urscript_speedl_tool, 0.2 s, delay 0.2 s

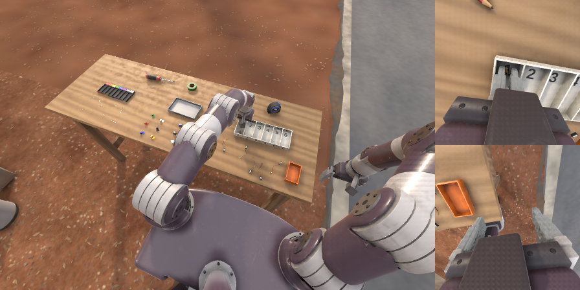R 484 719 241, 0 100 0, 93 0 -36, 94. L 141 817 624, 5 99 16, 94 0 -33, 12. Camera 836, 0 86 50, 100 0 0

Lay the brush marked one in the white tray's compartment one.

speedl(in_tool([0.002, -0.001, 0.001, 0.00, 0.00, 0.00]), a=5) # right
rq_move(0) # right
speedl(in_tool([-0.005, -0.013, -0.128, -0.01, -0.11, 0.00]), a=5) # left
rq_move(222) # left
